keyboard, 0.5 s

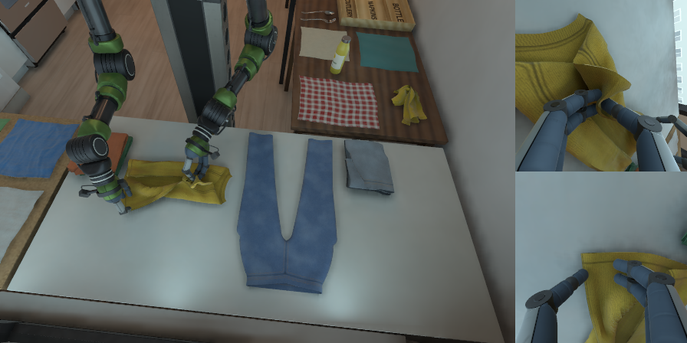R -417 809 323, -1 100 2, -36 -2 93, 35, tips 0 -27 145, 12 25 147, -12 25 147. L -194 786 407, -17 83 -53, -56 -53 -64, 0, tips 0 7 142, 12 -7 145, -12 -8 144. Base. Camera 838, 3 88 48, 100 -3 0

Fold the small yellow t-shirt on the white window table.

R> d1 f8 s3 x15 thumb 0 11 -3 index 0 -9 -2 middle 0 -9 -2
